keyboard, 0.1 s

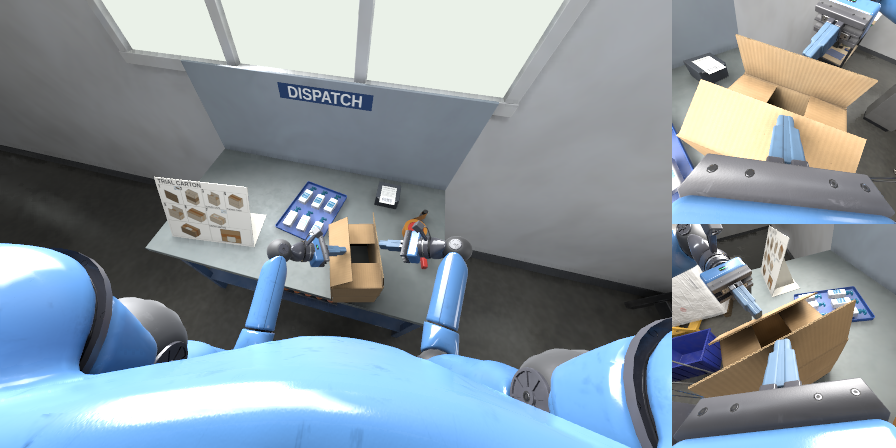R 163 687 351, -82 49 31, 35 0 94, 0. L 20 719 343, 85 48 23, 27 0 -96, 0. Base. Camera 975, 0 84 54, 100 0 0

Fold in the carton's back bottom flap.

R> a9 f4 s1
